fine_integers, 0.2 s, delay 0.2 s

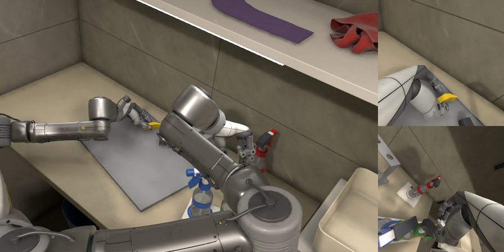R 654 -181 270, 1 -43 -90, 100 -3 2, 34, tips 14 25 134, 26 76 136, 7 76 135, -11 44 71. L 745 315 31, 59 -52 -62, -56 -81 15, 16, tips 15 -28 134, 17 -74 135, 7 -47 80, -11 -43 71. Base. Camera 29 -606 976, 55 55 -63, 75 -65 10
65377,-18105,26982,20052,19330,-4284,3427,1442,2535,13417,2553,7586,13557,692,7578,13541,-1087,4351,7145,74458,31478,3116,24419,-6679,10959,1621,1491,-2814,13377,1666,-7366,13491,679,-4745,8038,-1072,-4343,7127,0,0,0

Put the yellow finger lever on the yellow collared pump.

65349,-18086,26999,20051,19329,-4282,3427,1427,2544,13419,2557,7592,13555,689,7584,13538,-1087,4322,7079,74634,31289,2745,24417,-6681,10967,1304,1591,-3214,13377,1666,-7066,13491,673,-4758,8061,-1070,-4339,7086,-9,0,0
